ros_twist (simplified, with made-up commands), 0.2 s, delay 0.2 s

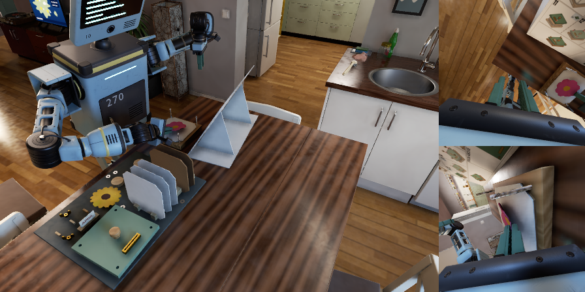R 368 2 50, -18 86 -48, 11 -47 -87, 3. L 290 334 217, 1 -1 -100, 44 -90 1, 29. Base. Camera 1154 -691 780, -46 63 -63, 81 59 0

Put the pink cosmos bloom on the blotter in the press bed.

right_twist: {linear: {x: 0.003, y: -0.013, z: 0.004}, angular: {x: 0.00, y: 0.00, z: -0.17}}
right_gripper: {position: 0.006}
left_twist: {linear: {x: 0.000, y: 0.000, z: 0.000}, angular: {x: 0.00, y: 0.00, z: 0.00}}
left_gripper: {position: 0.029}
cmd_vel: {linear: {x: 0.000, y: 0.000}, angular: {z: 0.00}}
